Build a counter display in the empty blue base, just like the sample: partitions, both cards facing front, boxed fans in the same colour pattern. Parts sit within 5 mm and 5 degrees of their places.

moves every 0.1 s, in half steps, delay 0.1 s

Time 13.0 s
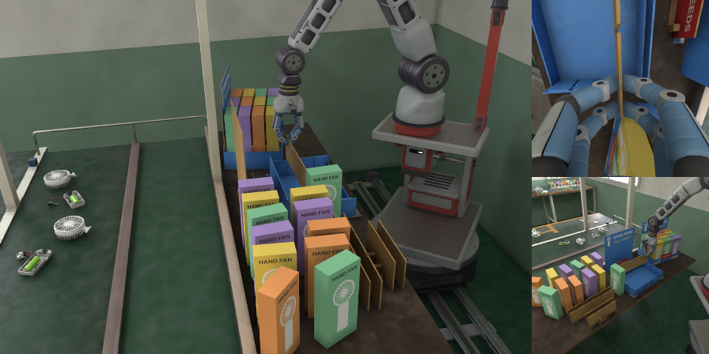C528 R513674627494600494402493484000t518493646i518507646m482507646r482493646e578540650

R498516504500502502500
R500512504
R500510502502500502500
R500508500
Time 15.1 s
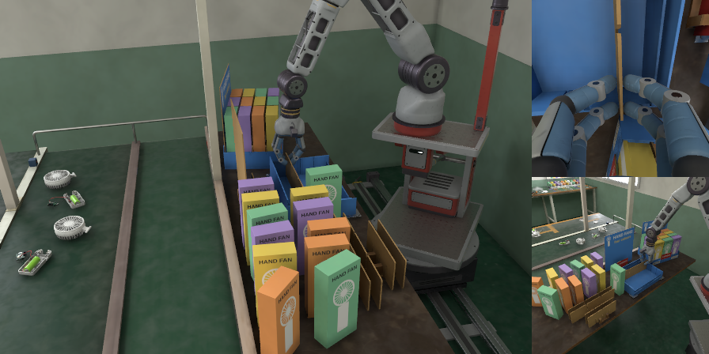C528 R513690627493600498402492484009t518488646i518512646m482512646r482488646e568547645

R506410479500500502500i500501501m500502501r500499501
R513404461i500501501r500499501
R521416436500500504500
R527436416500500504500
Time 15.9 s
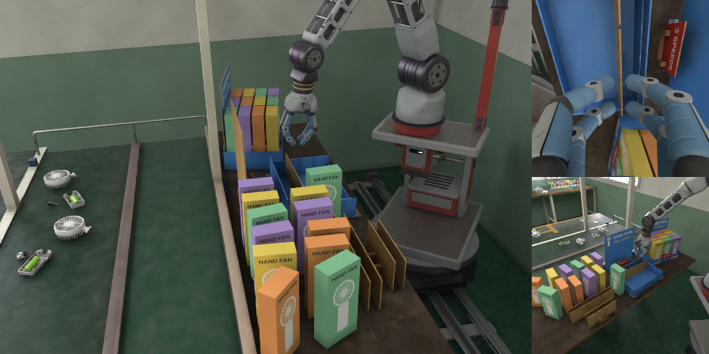C528 R522662600488599498402487484012t518486646i518514647m482514647r482486647e590536640

R534472393498500506500
R534472393498500504500
R534470393498500504500
R534472393498500504500
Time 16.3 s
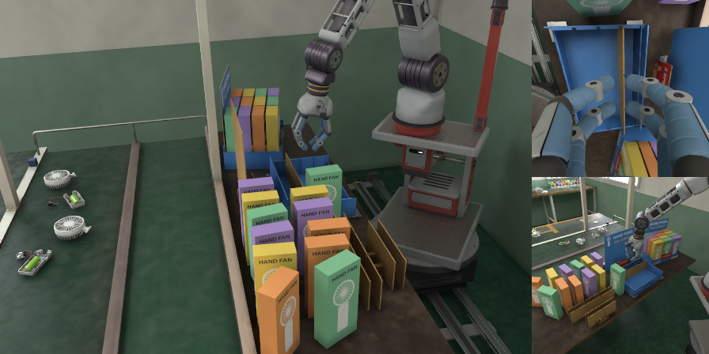C528 R529656578484599497403483484012t518486646i518514647m482514647r482486647e595537632

R536472393498500504500
R534472391498498506500
R534476391498498506500
R536484391498500506500
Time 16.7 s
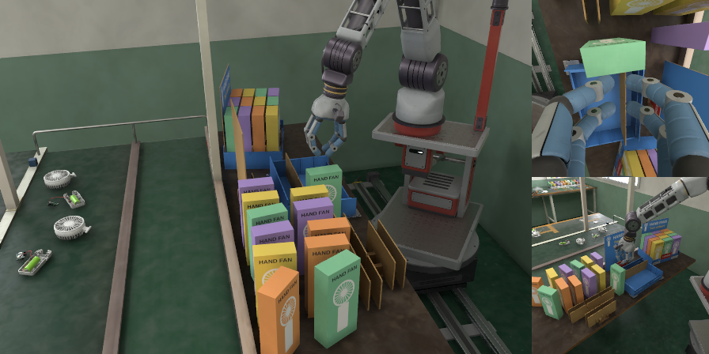C528 R537650555479598497404479484012t518486646i518514647m482514647r482486647e598540622

R536500391498500504500
R534518393498500504500
R530542397498500504500
R531556405496500506500
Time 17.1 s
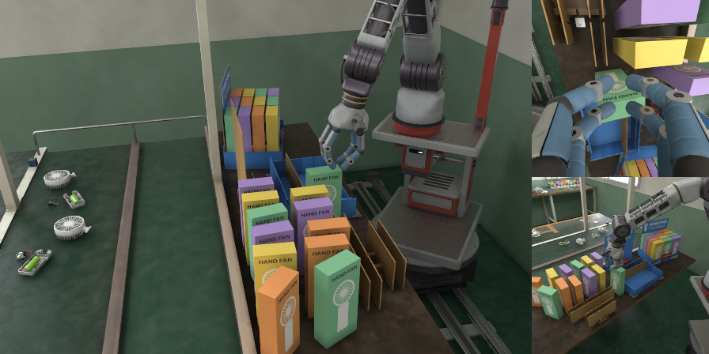C528 R544652533476597496404476484012t518486646i518514647m482514647r482486647e599548608

R527572412
R528578420498500504500
R524586424498498504500
R523586430498498504500
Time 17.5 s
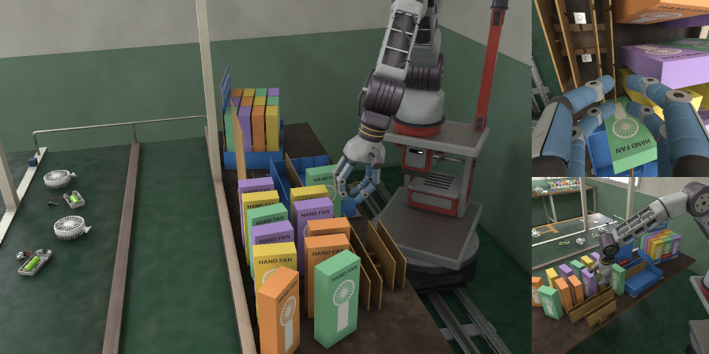C528 R550667515473596496405473485012t518486646i518514647m482514647r482486647e599561592

R516580449
R512568469498500502500
R503540486
hold
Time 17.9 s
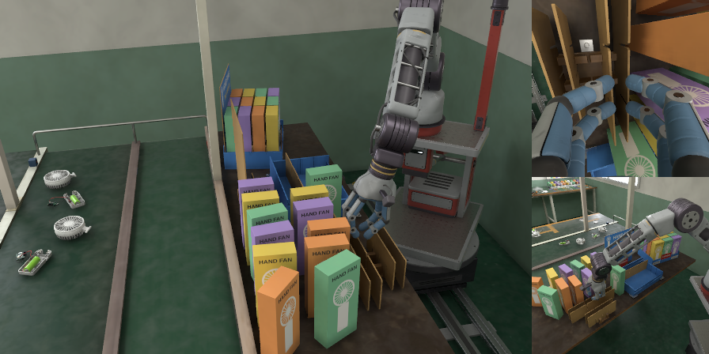C528 R553682505471596495406471484012t518486646i518514647m482514647r482486647e598571584

hold
hold
R506512500
R510526499
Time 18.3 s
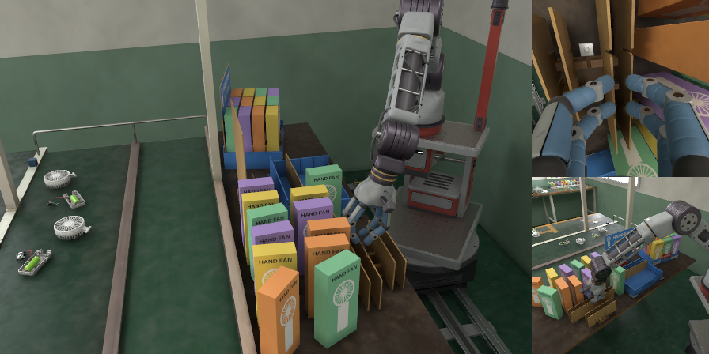C528 R553683505471596495406470484012t518486646i518514647m482514647r482486647e598571583

R508538499
R502538500
R500524500
R500508500
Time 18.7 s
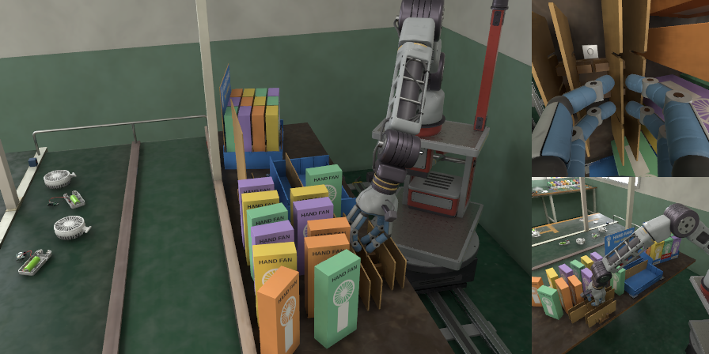C528 R555690505471596495406471484012t518486646i518514647m482514647r482486647e598575581

hold
hold
Rt500502501i500497500m500496500r500504500
Rt500504500i500495500m500495500r500505500
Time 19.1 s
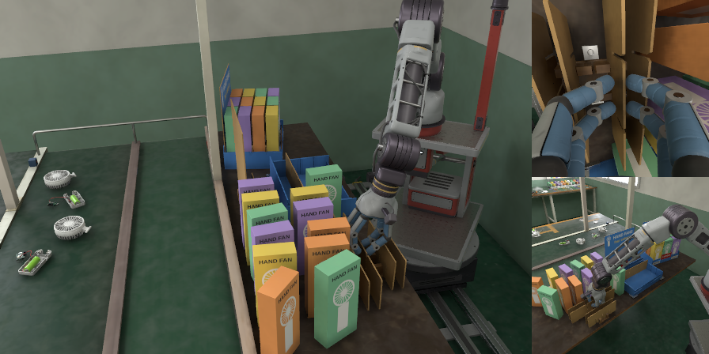C528 R555691505471596495406470484011t518486646i518513647m482513647r482487647e598575581

Rt500505500i500495500m500494500r500505500
Rt500505500i500495500m500494500r500505500
Rt500504500i500495500m500494500r500505500
Rt500501500i500499499m500498499r500502499
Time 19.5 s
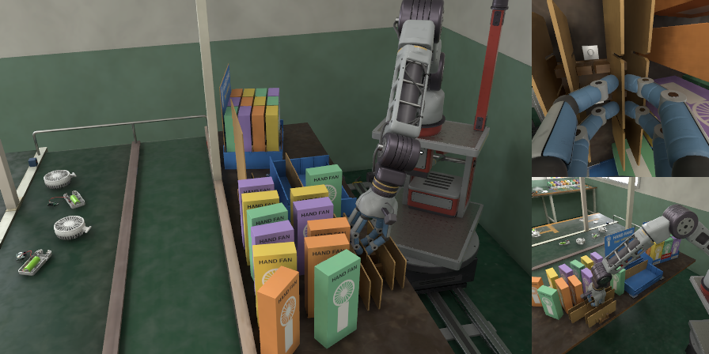C528 R555691505471596495406470484001t518491647i518509647m482508648r482491647e598574581

Rt500505497i500492496m500491495r500509496
Rt500510495i500484492m500484491r500516492
Rt500513493i500481490m500480489r500520489
hold
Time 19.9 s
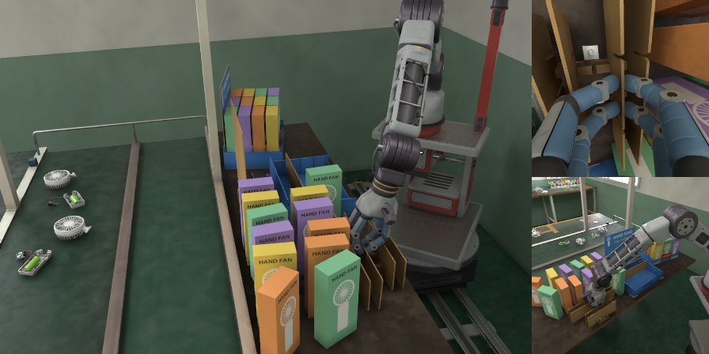C528 R555691505471596495406471484000t518493646i518507646m482507646r482493646e598575581

Rr500519490
hold
R500484500
R500456500
R500424500
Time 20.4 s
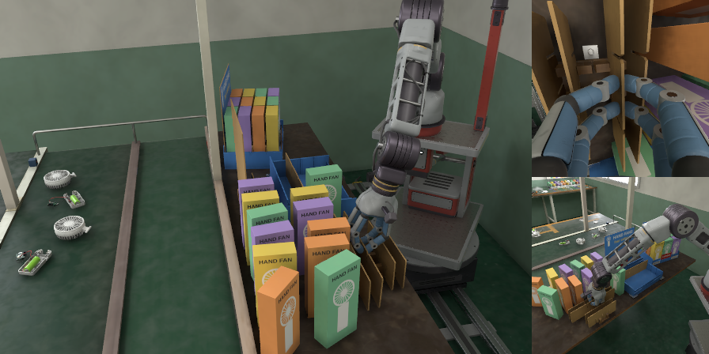C528 R555687505471596495406471484000t518493646i518507646m482507646r482493646e599573582

R500402500
R500392500
R500390500
R498392502
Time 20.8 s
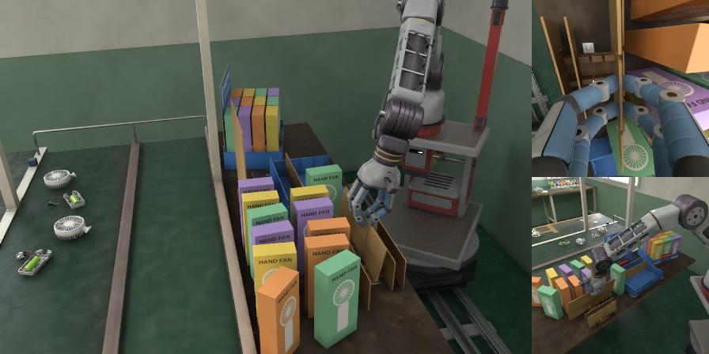C528 R555665505471596494406470484000t518493646i518507645m482506646r482493646e601563589

R498390506
R494396521502500498500
R489404541502500496500
R481424568500500494500
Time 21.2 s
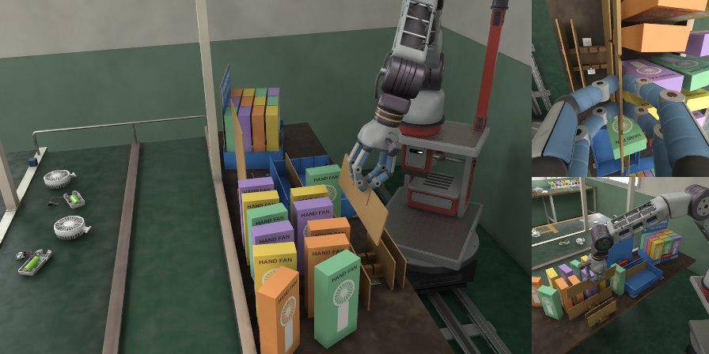C528 R554644509472596495405472484000t518493646i518507645m482506646r482493646e602554598

R477448588500500494500
R474470600502500494500
R474482604501500492500
R472486606501502492500
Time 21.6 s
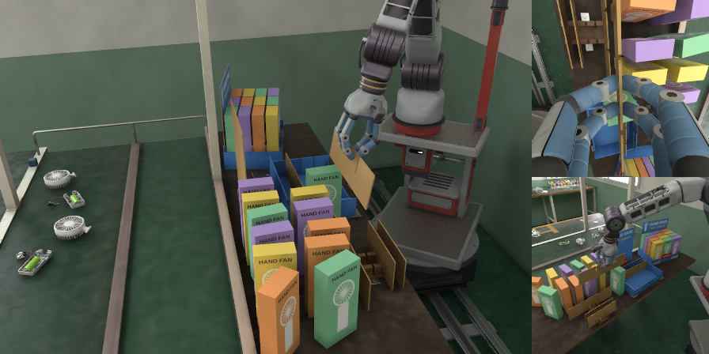C528 R548635529477597494404476484000t518493646i518507645m482506646r482493646e602543614

R472490606501502492500
R472490606501500492500
R472488606499500492500
R472488606499500492500
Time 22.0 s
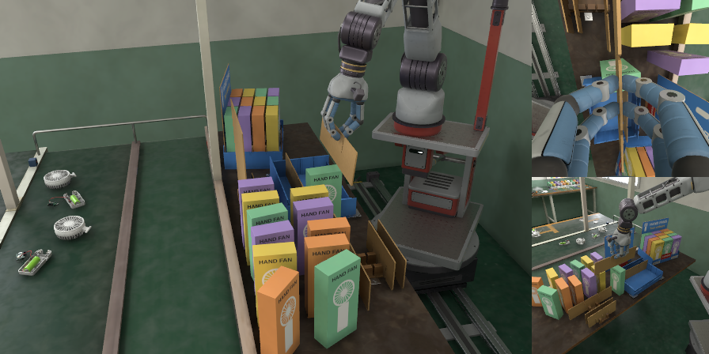C528 R542633551483598494403482484000t518493646i518507645m482506646r482493646e603536629

R474490606501500492500
R474494606501500492500
R472500606501500492500
R472508606501500492500
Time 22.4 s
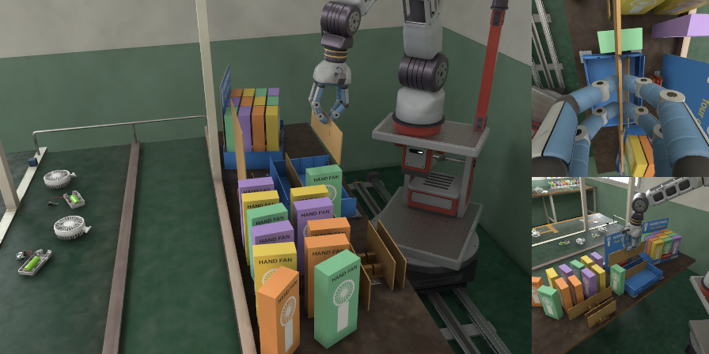C528 R537632573488599494402487484000t518493646i518507645m482506646r482493646e605532641

R472516605502500494500
R474530598502500494500
R477552586502500494500
R483574566502500494500
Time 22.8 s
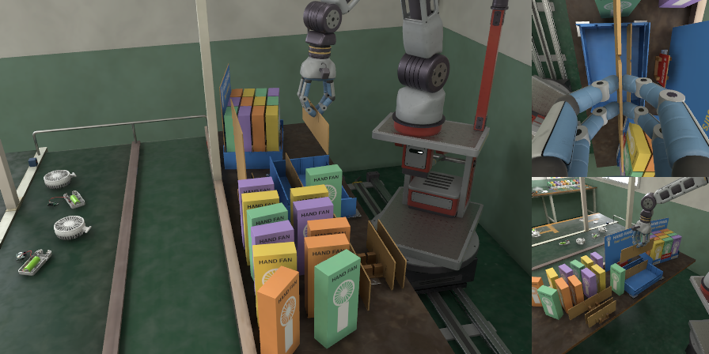C528 R531638594493600494402493484000t518493646i518507645m482506646r482493646e603531647

R489592543i500483492m500482491
R494604523
R499608508
R500600502
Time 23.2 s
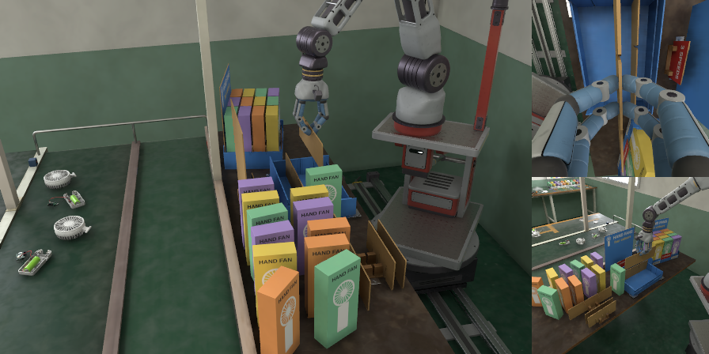C528 R529659600495600495401494484000t518493646i518507646m482506646r482493646e594535643

R502582500
R500554500
R500524498
hold
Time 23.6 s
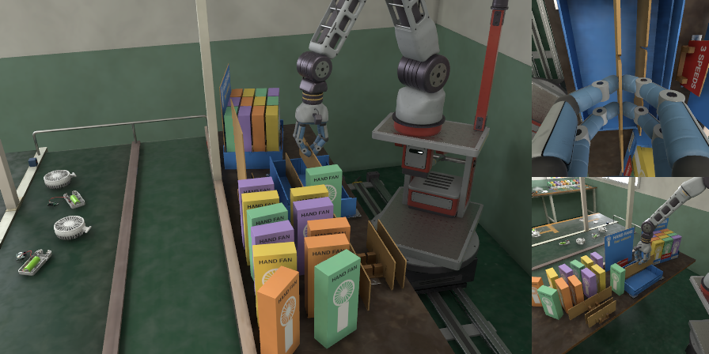C528 R530672600495600495401494484000t518493646i518507646m482506646r482493646e587538639

hold
hold
R500508500
R500516500498500502500
R500520502
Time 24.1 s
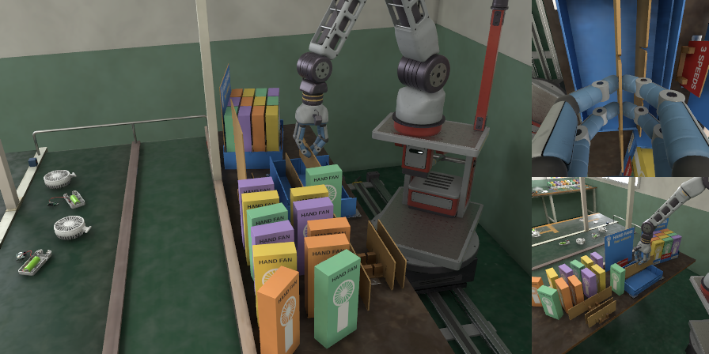C528 R530673600495600494402494484000t518493646i518507646m482506646r482493646e586539638

R500516504
R500514502
R500512500502500500500
R500512498504500502500
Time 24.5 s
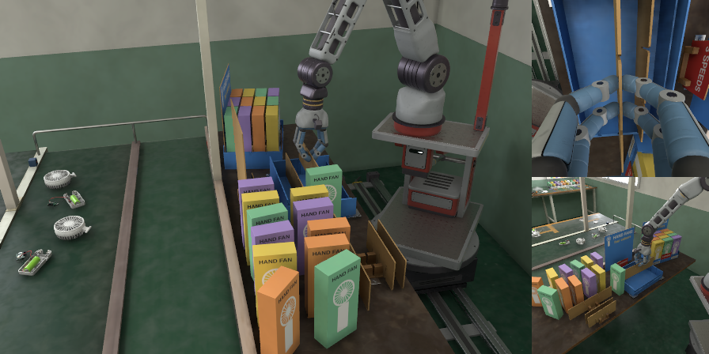C528 R530676600494600494402493484000t518493646i518507646m482506646r482493646e584540637

R500512498504500502500
R502518498504500502500
R502522496504500500500
R502514496
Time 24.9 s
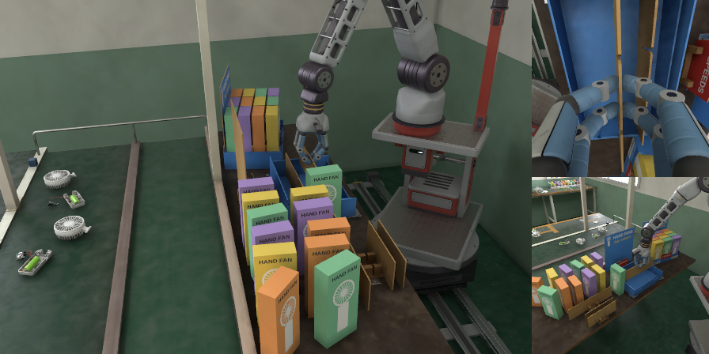C528 R530679600493600497402492484000t518493646i518506646m482506646r482493646e582542634

R500504498
hold
hold
R500522500t500506497i500492496m500491496r500510495
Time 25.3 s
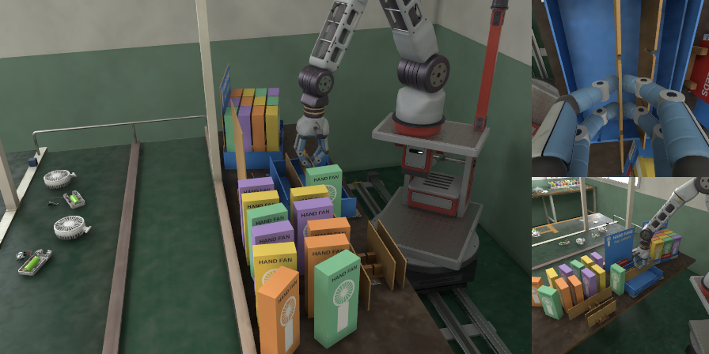C528 R530680599493600498402493484000t518493646i518507646m482506646r482493646e582542634

R500542500t500501500i500499500m500499500r500501500
R500552500t500499500i500501500m500501500r500499500
R500544500
R500528500t500500499i500501499m500501499r500500499
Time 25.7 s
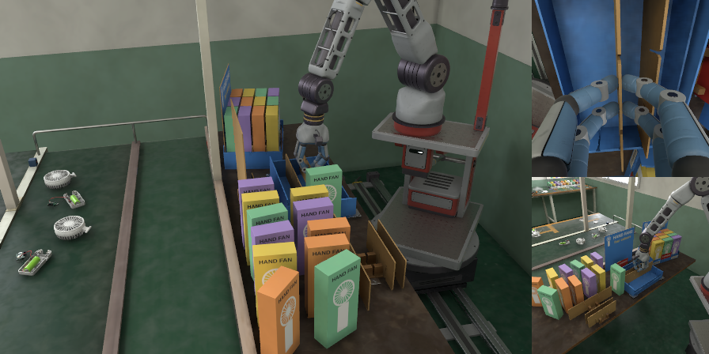C528 R530689599493600498402493484001t518491646i518508646m482508646r482491647e576547630

R500510500t500499500i500501500r500499500
Rt500496500i500504500m500504500r500496500
R500496500
R500474500i500503500m500504500r500497500
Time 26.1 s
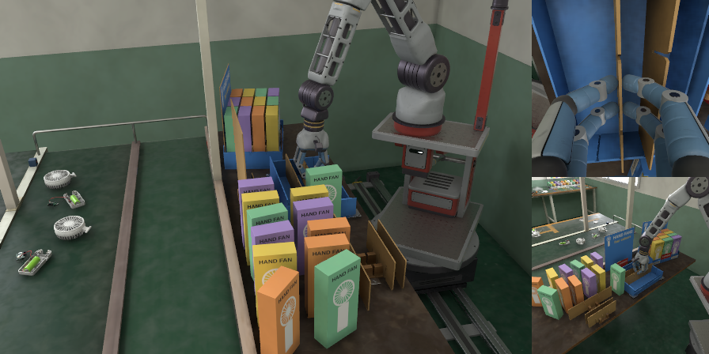C528 R530691599493600498402493484006t518488646i518510646m482510646r482489646e576547630

R498450494i500502500m500503500r500498500
R490442469502500498500t500499500i500502500
R483452441502500494500i500502501m500501501
R478474421503500490500m500501501r500499500
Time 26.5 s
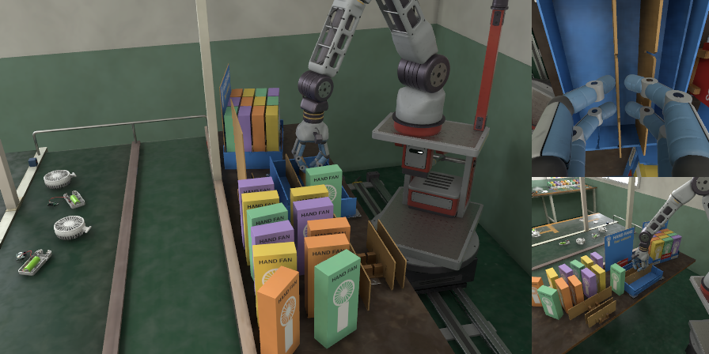C528 R528681595494600498402494484011t518487646i518513646m482514646r482486646e580544631

R477492418503500490500
R483516439
R492526471500500498500
R497528492t500499501
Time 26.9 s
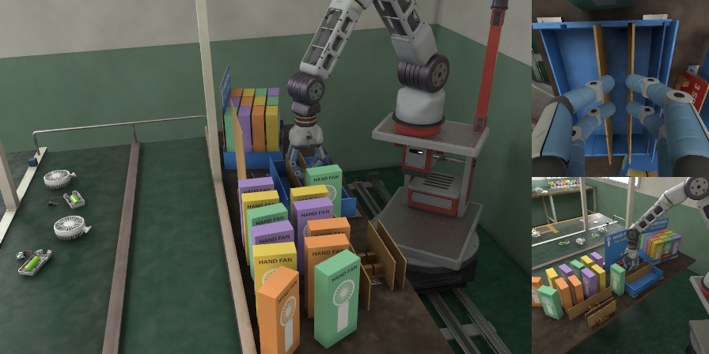C528 R525681581500600500401500483012t518486646i518515647m482515647r482486646e576550623

R500520498
R500516500
R500516502
R500510502
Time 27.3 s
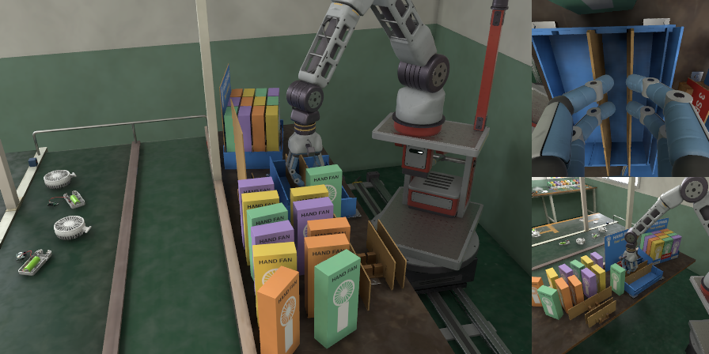C528 R525685581500600500401500484013t518485647i518514646m482514646r482486646e574552622

R500508502
hold
Ri500502501m500502501
R502502502i500503501m500503501
R502476502m500504501
R502446500i500503501
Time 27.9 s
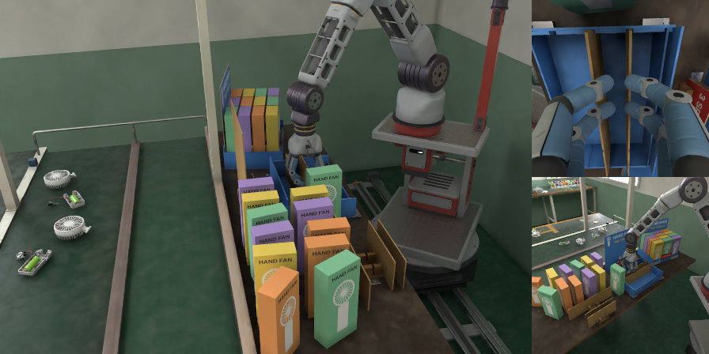C528 R525685581500600500401500484013t518485647i518514646m482514646r482486646e575551622

R504414494i500501500m500501500
R509400485500500502500m500499500
R522402468500500504500i500499500
R534416449499500508500
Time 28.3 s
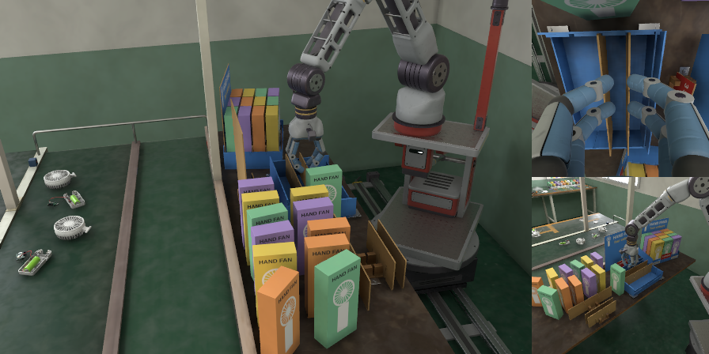C528 R526667579498600499401498484015t518485647i518516647m482516647r482486646e585543628

R547436430499500510500
R554452420499500512500
R555468411499500512500
R555474409497500512500
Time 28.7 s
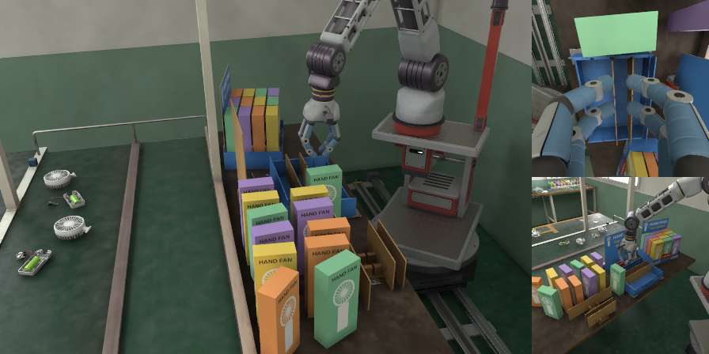C528 R536655564491600499402490484014t518485647i518515647m482515647r482486646e595540625

R551488404497500514500
R542500398497500514500
R530516395497500514500
R520528396495500514500
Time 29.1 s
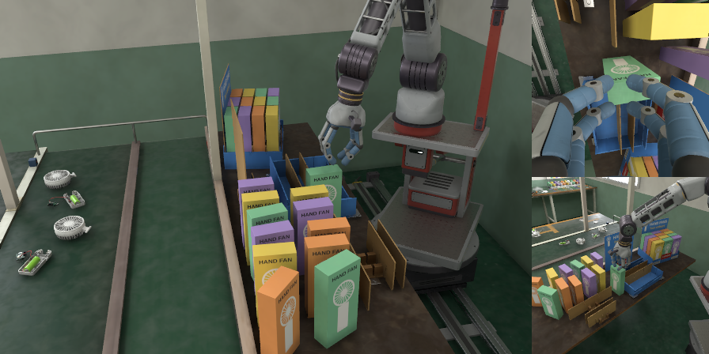C528 R546653543481598497403480484014t518485647i518515647m482515647r482486646e599544615

R512542399495500514500
R504548401497500512500
R500554402497500512500
R499558406497500512500
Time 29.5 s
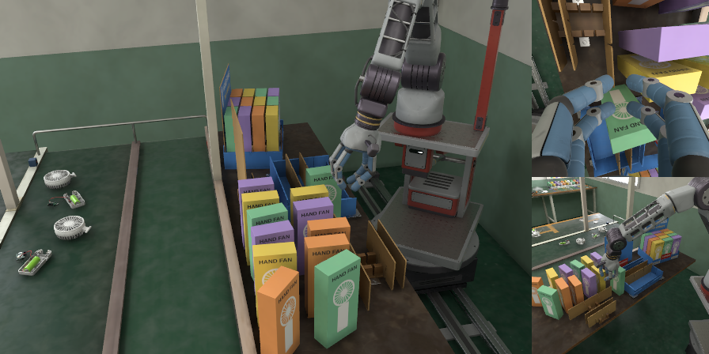C528 R548661522471596496406471485014t518485647i518515647m482515647r482486646e599555599

R497568416497498512500
R498578428497498510500
R500576452
R500564474498500504500
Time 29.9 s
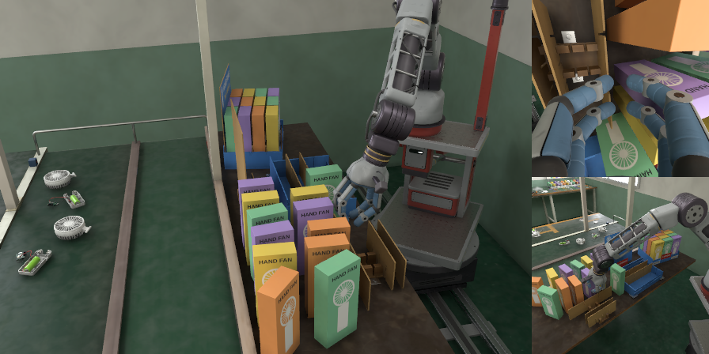C528 R548676506464593494408464485014t518485647i518515647m482515647r482486646e598569585

R497538492
hold
hold
hold
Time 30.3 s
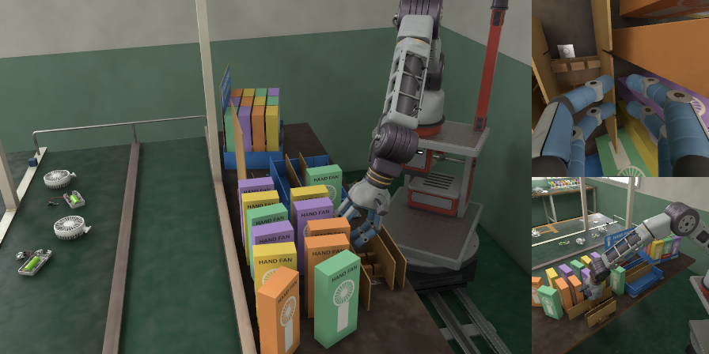C528 R548683504463593494409462485014t518485647i518515647m482515647r482486646e598572583

R502516500
R506534500
R506548500
R502546500
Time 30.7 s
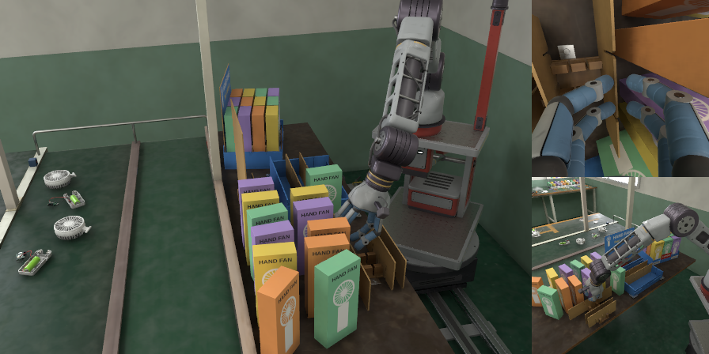C528 R548687504463593494409463485014t518485647i518515647m482515647r482486646e597575581

R500532500
hold
hold
Rt500503500i500498500m500498500r500501500
